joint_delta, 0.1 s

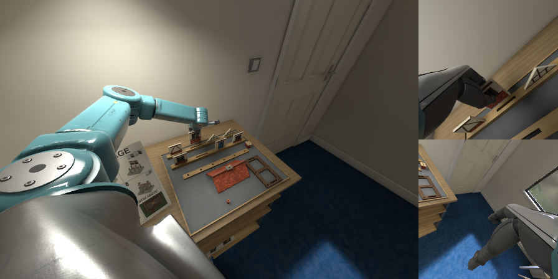R joints 76 52 -58 134 -122 100 -111, 429 -200 308, 0 0 -100, 100 0 0, 96, tips 15 -12 123, 21 106 124, 4 106 125. L joints 85 62 -108 83 47 -71 109, 502 531 102, 1 4 -100, -33 -94 -4, 1, tips 15 -39 124, 20 -54 126, 4 -55 125. Torso joints 373. Base. Head 43 41. Camera 108 57 617, 55 51 -66, 68 -73 0

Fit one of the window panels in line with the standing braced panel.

R500500500501500500500500 L510512504514502490492499t501487496i500510496m500504498 E499500
